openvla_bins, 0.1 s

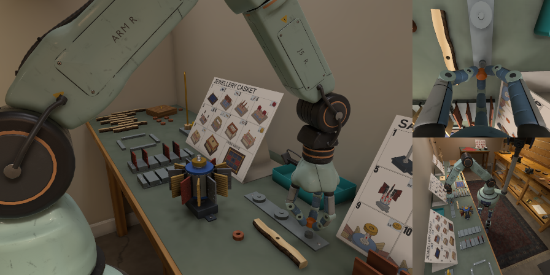R 230 182 652, 3 94 35, 100 -1 -7, 15, tips 0 -15 146, 14 8 147, -14 8 147. Base. Camera 455, -3 -94 -34

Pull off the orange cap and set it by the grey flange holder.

128 131 131 128 128 128 0 128 128 128 128 128 128 128 128 128 128 128 128
